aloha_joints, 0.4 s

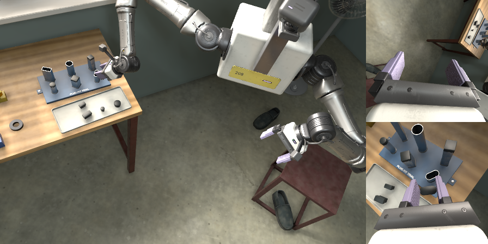R joints 49 115 -95 132 30 -79 -42, 154 -652 104, -7 -74 -67, -100 9 0, 37. L joints 72 38 -49 126 89 -88 -125, 427 83 318, 17 -54 -83, -51 -77 39, 94. Torso joints 323. Camera 968 -264 1175, -53 2 -85, -22 96 16
[1.262, 0.664, -0.861, 2.200, 1.556, -1.540, -2.185, 1.00, 0.860, 2.015, -1.659, 2.300, 0.523, -1.374, -0.737, 0.40, 0.323]

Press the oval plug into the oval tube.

[1.262, 0.664, -0.861, 2.199, 1.555, -1.541, -2.186, 1.00, 0.839, 2.131, -1.744, 2.292, 0.307, -1.102, -0.832, 0.29, 0.323]
